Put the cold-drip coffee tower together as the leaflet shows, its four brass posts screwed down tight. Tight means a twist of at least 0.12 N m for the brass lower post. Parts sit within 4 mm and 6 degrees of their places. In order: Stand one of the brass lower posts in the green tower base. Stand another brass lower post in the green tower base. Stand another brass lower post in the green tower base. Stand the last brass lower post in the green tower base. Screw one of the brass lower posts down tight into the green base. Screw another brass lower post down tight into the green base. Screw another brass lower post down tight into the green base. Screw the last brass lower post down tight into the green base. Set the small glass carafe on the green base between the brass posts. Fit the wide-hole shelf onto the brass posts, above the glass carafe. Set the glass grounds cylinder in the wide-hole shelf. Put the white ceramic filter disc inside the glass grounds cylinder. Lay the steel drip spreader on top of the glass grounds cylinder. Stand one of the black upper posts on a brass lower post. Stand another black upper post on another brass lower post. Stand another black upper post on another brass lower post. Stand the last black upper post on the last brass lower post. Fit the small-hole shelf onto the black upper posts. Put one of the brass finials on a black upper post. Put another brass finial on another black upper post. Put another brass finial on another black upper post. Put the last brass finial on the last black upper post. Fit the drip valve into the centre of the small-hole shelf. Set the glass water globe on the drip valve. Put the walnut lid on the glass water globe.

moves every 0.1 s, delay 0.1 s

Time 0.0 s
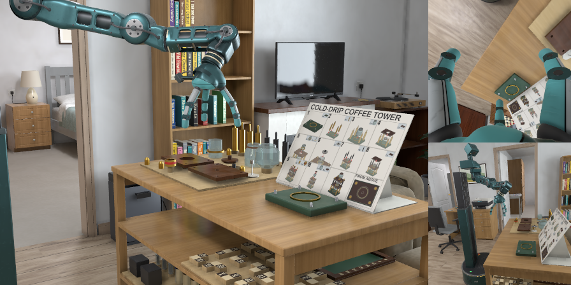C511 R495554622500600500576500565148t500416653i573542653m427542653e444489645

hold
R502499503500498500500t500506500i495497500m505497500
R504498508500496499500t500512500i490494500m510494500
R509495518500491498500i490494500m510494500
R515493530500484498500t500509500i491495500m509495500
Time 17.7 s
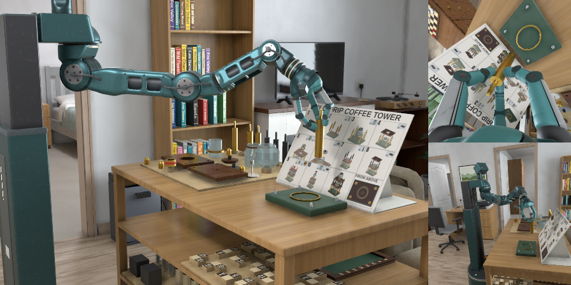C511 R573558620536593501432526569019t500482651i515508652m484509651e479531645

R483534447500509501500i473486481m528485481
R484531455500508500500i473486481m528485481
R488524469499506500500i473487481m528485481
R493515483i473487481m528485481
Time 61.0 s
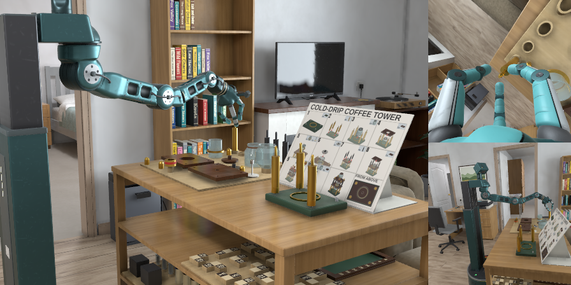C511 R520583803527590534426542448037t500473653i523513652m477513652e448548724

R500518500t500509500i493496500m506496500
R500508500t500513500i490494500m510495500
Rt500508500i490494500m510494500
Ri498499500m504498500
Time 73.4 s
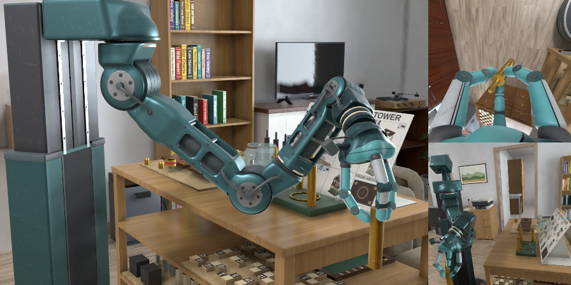C511 R572575475514593467490534593018t500484652i516509652m484509651e519576518

Rt500518491i469487478m530487479 B508500588
Ri469487478m530487479 B508500588
Ri469487478m530487479 B508500589
Ri469487478m531487479 B508500588
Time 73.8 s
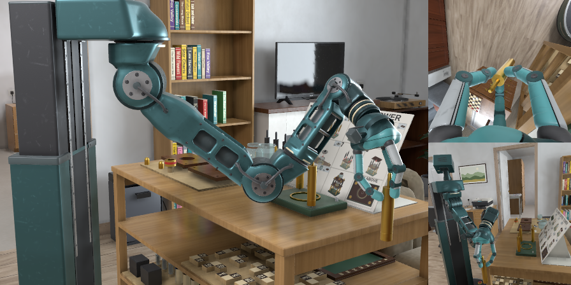C511 R589575515522593472465534587018t500484652i516509652m484509651e526576543

Ri469487478m531487479 B508500587
Ri469487478m530487479 B508500585
Ri469487478m530488479 B507500583
Ri469487478m530487479 B507500578
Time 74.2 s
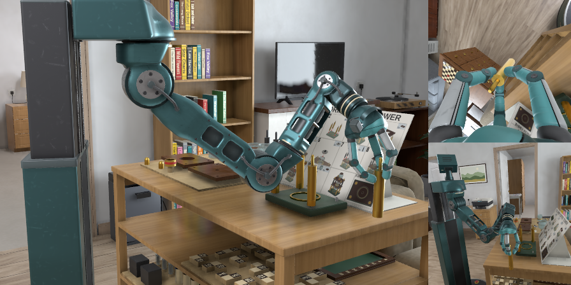C511 R593575552528593478445534576018t500484652i516509652m484509651e525576564

Ri469487478m531487479 B507500573
Ri469487478m531487479 B507500568
Ri469487478m530487479 B506500562
Ri469487478m530488479 B505500556
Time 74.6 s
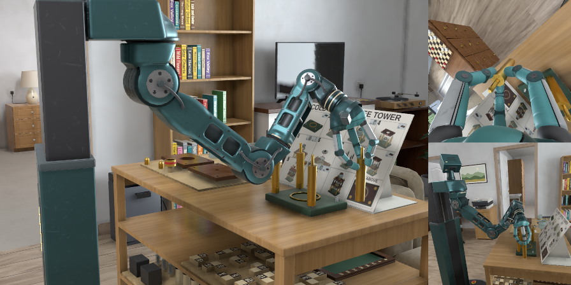C511 R591575582532593484431535564018t500484652i516509652m484509651e521576581

R500499499i469487478m530488479 B504500548
Ri469487478m531487479 B504500541
Ri469487478m531487479 B504500532
R500500499i468487478m530488479 B503500525
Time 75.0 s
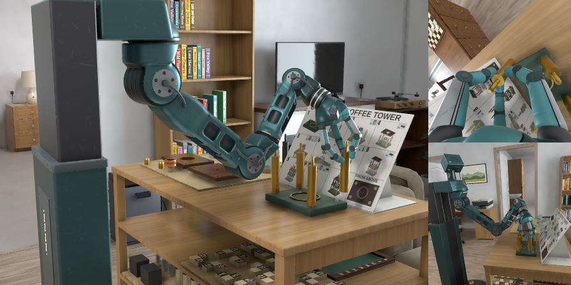C511 R586575600534593488424535555018t500484652i516509652m484509651e517576591

Ri468487478m530488479 B502500517
R500500498i468487478m530488479
Rt500517491i468487478m531488479
Ri468487478m531488479
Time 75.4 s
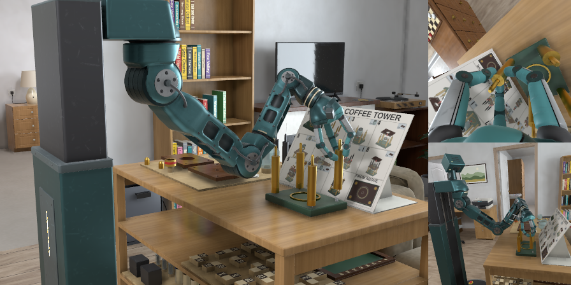C511 R584575604534593489422535552018t500484652i516509652m484509651e516577593

Ri468487478m531488479
R500499500i468487478m530488479
Ri468487478m530488479
Ri468487478m531488479
Ri468487478m531488479
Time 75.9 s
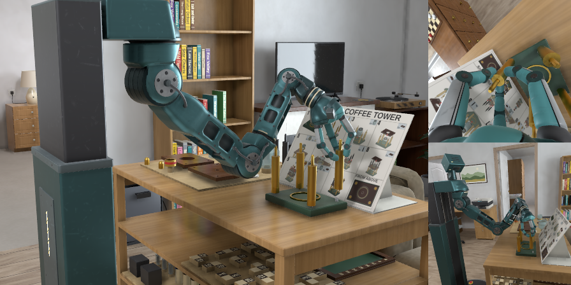C511 R585575604534593489422534552018t500484652i516509652m484509651e516577593

Ri468487478m531488479
Ri468487478m530488479
Ri468487478m530488479
R500499502i468487478m531488479
R499499507500499500500i468487478m531488479
R499500511500498500500i468487478m531488479
R499500513500498500500t500517492i468487478m531488479
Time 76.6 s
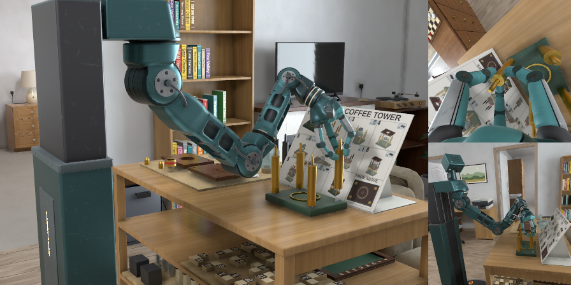C511 R584575606534593490421534551018t500484652i516509652m484509651e516576594

R499499512500498500500i468487478m531488479
R499499507i468487478m531488479
Ri468487478m531488479
Ri468487478m531488479
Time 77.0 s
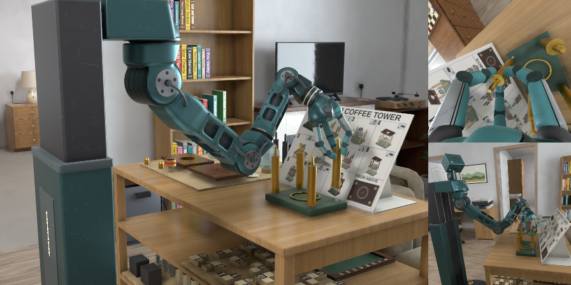C511 R584575610534593490420534550018t500484652i516509652m484509651e516575595

Ri468487478m531488479
Ri468487478m531488479
Ri468487478m531488479
Ri468487478m531488479
Ri468487478m531488479
Ri468487478m531488479
Ri468487478m531488479
Ri468487478m531488479
R500501499i468487478m531488479
R501503498499500499500i468487478m531488479
R501506498i468487478m531488479
R500508498499500499500i468487478m531488479
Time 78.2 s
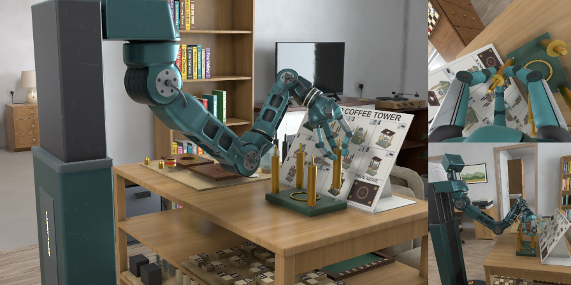C511 R585576609535593490421535550018t500484652i516509652m484509651e515576595

R500508499i468487478m531488479
R500507499i468487478m531488479
R500506500i468487478m531488479
R500506500i468487478m531488479
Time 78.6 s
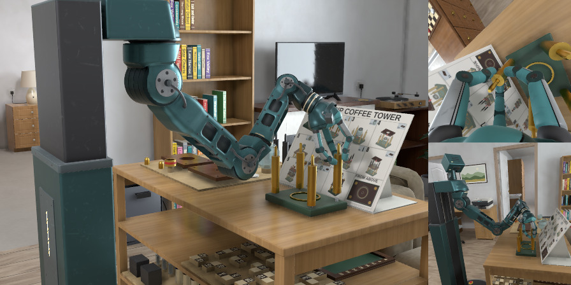C511 R585579609535593489421536549018t500484652i516509652m484509651e514578594

R500506500i468487478m531488479
R500506500i468487478m531488479
R500505500i468487478m531488479
R500505500i468487478m531488479
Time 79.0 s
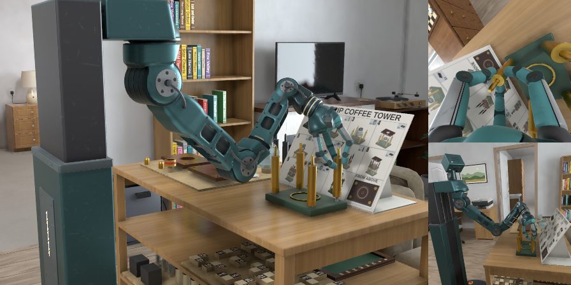C511 R585582609536593489421536549018t500484652i516509652m484509651e513580593

R499505500i468487478m531488479
R499505500i468487478m531488479
R500503500i468487478m531488479
Ri468487477m531488479
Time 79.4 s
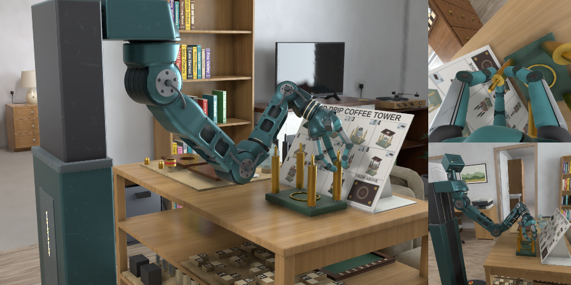C511 R585584609536593489421536549018t500484652i516509652m484509651e512581592

Ri468487477m531488479
Ri468487477m531488479
Ri468487477m530488479
Ri468487477m531488479
Rt500511495i478491487m521491488
Rt500503499i494498498m505498498
Rt500499500i501500500m499500500
Rt500499500
Rt500498500i501501500m499501500
R500501500t500498500i501501500m499501500
Rt500492500i505503500m494503500
Ri506504500m493504500
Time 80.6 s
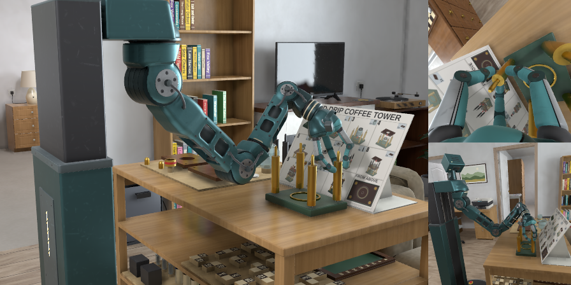C511 R585584609536593489421536549025t500481653i518511652m481511652e512581592

Ri504503500m495503500
Rm499501500
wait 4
R500499500
R500496500e500497500
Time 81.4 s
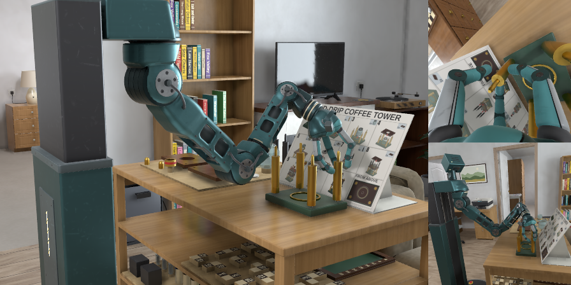C511 R585584609536593489421536549037t500474653i523513652m477513652e512581592

R500492500e500492500
R500487500e499487500
R500482500e499482500
R500478500e500479500
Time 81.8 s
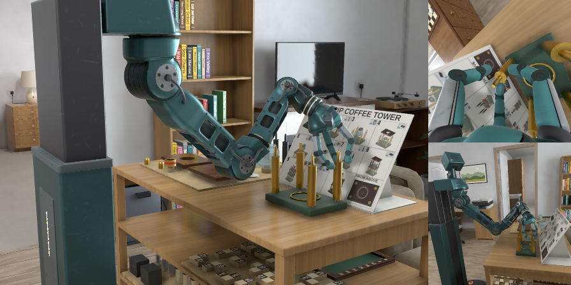C511 R585580609536593489421536549037t500474653i523513652m477513652e512578592

R500474500e501477501
R500473500e502476501
R500476500e501477501
R500478500e500479500
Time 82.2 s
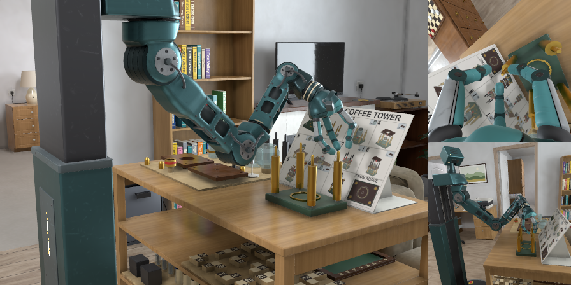C511 R585569609536593489421536549037t500474653i523513652m477513652e513568593

R500480500e499480499
R500478500e500478500
R500479500e499479500
R500479500e499480500
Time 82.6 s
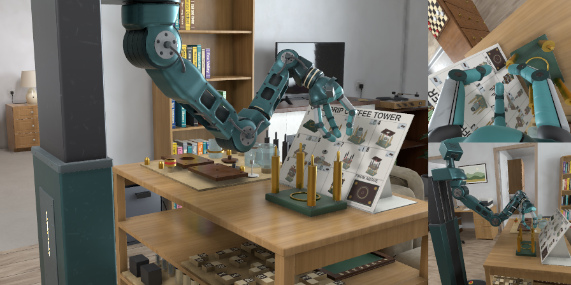C511 R585561609536593489421536549037t500474653i523513652m477513652e513559593

R500479500e500480500
R500479500e500480500
R500480500e499480500
R500480500e499480499
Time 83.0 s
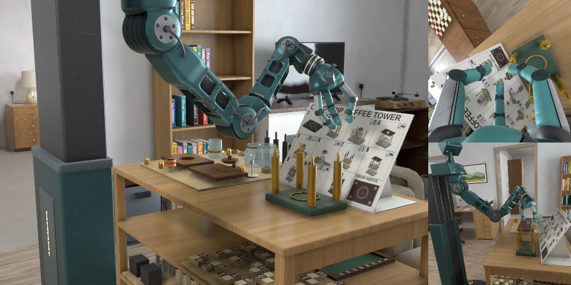C511 R585551609536593489421536549037t500474653i523513652m477513652e513548593

R500479500e499479500
R500478500e500479500
R500480500e499480500
R500480500e499480499
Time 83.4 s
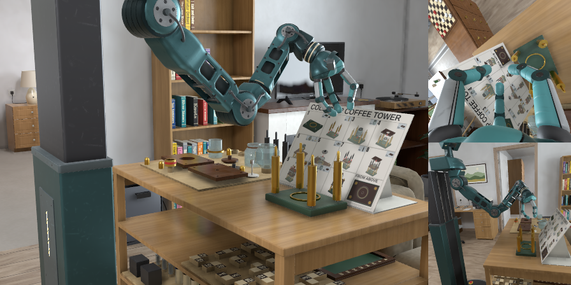C511 R585542609536593489421536549037t500474653i523513652m477513652e513540593

R500479500e499479500
R500478500e500479500
R500479500e500479500
R500479500e499479500
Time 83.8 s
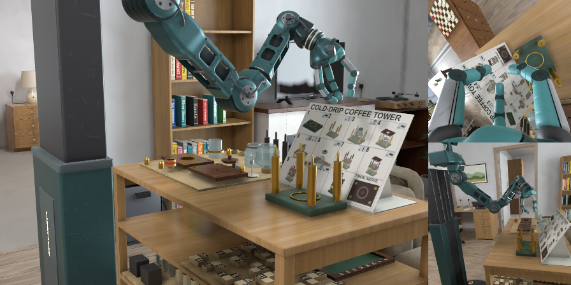C511 R585533609536593489421536549037t500474653i523513652m477513652e513531593

R500479500e499479499
R500481499e499480499
R500484500e498482498
R500489500e498487499
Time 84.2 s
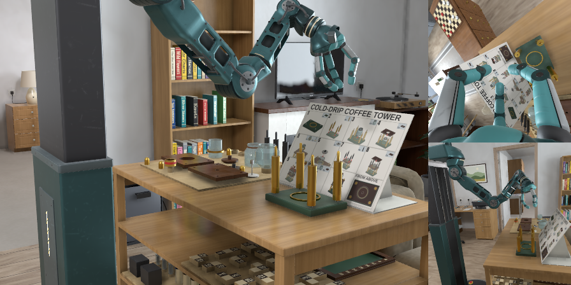C511 R585526609536593489421536549037t500474653i523513652m477513652e512523592

Re499494499
hold
R500499500
hold
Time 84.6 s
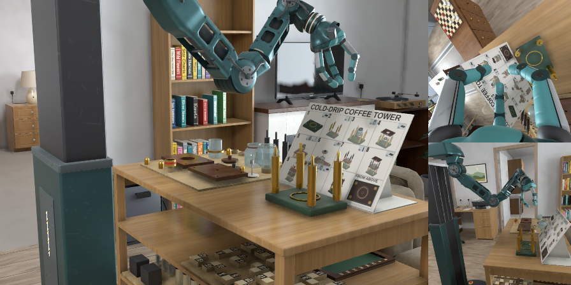C511 R585525609535593489421536549037t500474653i523513652m477513652e512521592

hold
R498504504500498502500i499500500
R495511510500494506500m501500501
R491522520500488511500
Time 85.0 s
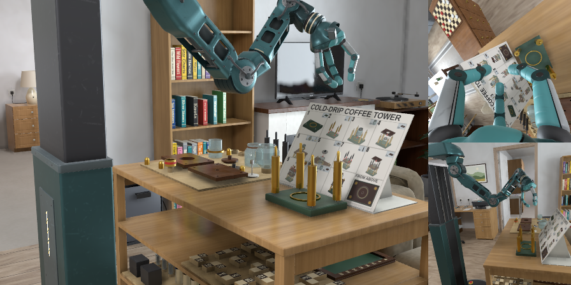C511 R584526610534594490419535548036t500474653i523513652m477513652e512521592

R488531528500483516500
R484539535500479520500
R481543538500477522500
R477547540501474523500
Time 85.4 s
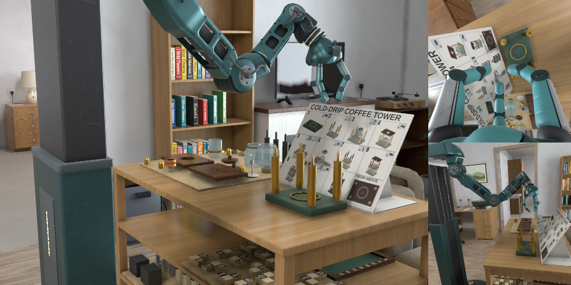C511 R578539622512599495404513525036t500474653i523513652m478513653e512521593

R475549541502473524500
R477547537502476522500
R480542530502480519500
R486530520502487512500
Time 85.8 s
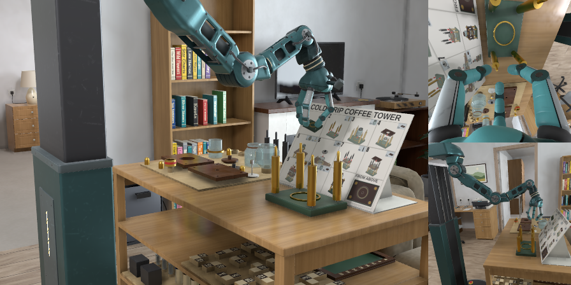C511 R566561639478597494403478487036t500474653i522513652m478513653e514516597

R492518511502493506500
R497508505502497502500
hold
hold
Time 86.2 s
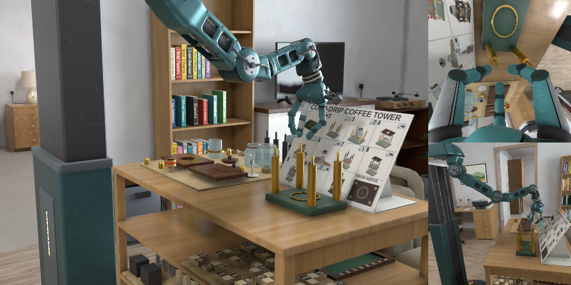C511 R564566642473596494406472480036t500474653i522513652m478513653e515514598

hold
hold
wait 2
R500511500
R500522500
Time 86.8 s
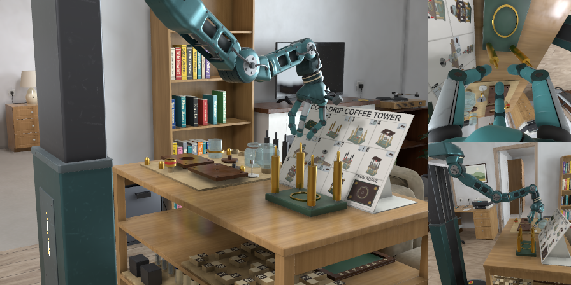C511 R564566642473596494406473480036t500474653i522513652m478513653e514514598

R500532500
R500535500
R500535500
R500530500t500503500i498499500m503498500
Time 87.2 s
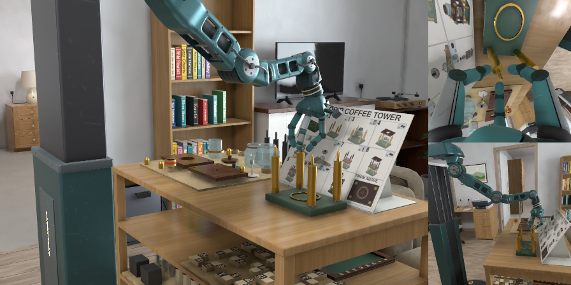C511 R564578642473596494406472480036t500474653i522513652m478513653e514515598

R500519500t500509500i493496500m508495500
R500509500t500512500i490494500m510494500
R501503501t500502499i497499499m503498498
R500501500t500504497i494497496m507496495
